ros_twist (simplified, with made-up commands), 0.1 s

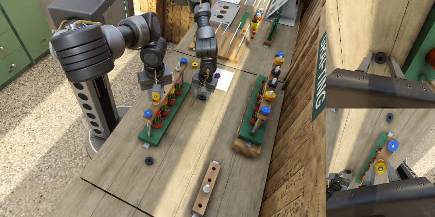R 379 -264 215, 0 0 -100, -82 -58 0, 31. L 537 -26 13, 0 0 -100, -98 17 0, 48. Camera 570 -797 847, -18 60 -78, 96 29 0

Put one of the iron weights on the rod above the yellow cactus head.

right_twist: {linear: {x: 0.000, y: 0.002, z: -0.042}, angular: {x: 0.00, y: 0.00, z: 0.00}}
right_gripper: {position: 0.000}
left_twist: {linear: {x: 0.000, y: 0.000, z: 0.000}, angular: {x: 0.00, y: 0.00, z: 0.00}}
left_gripper: {position: 0.048}
